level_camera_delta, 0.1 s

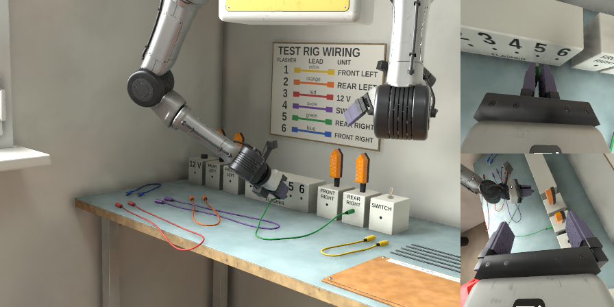R 344 165 1543, -47 61 64, 85 12 52, 94. L 152 395 1706, 60 56 58, 69 0 -72, 11. Base. Camera 456, 0 17 99, 100 -2 0

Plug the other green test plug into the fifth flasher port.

R500500500 L501500502500500500489
